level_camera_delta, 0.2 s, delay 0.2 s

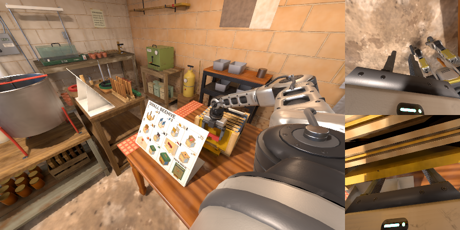R 227 514 534, 1 100 0, 77 0 -64, 98. L -398 314 33, 0 100 0, 99 0 11, 34. Base. Head -46 36. Camera 643, 0 58 81, 100 0 0

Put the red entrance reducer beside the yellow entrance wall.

R501516501510500492490 L500500500
